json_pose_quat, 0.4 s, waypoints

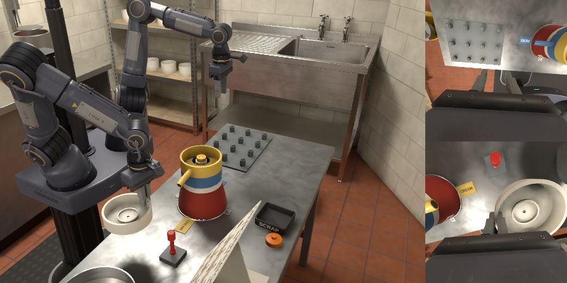R 402 -162 155, 0 0 -100, -21 -98 0, 6. L 399 351 316, 0 0 -100, 0 -100 0, 40. Base. Camera 977 -809 839, -41 77 -50, 88 47 -1
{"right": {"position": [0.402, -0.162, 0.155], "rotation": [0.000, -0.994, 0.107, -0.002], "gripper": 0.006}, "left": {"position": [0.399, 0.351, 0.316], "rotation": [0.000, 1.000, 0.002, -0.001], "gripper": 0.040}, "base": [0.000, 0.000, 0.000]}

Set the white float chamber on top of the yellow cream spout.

{"right": {"position": [0.413, -0.054, 0.250], "rotation": [0.000, -0.989, -0.147, -0.002], "gripper": 0.000}}
